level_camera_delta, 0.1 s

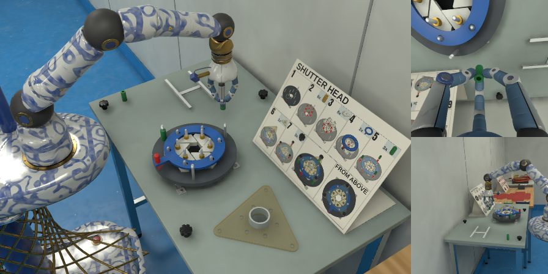R 18 850 1064, 1 100 1, 8 -1 100, 12, tips 0 -16 146, 12 7 146, -11 6 146. Base. Camera 994, -3 69 73, 100 4 0

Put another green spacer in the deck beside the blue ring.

R502472459500500500488t500508497i490495494m510494494 B500500500
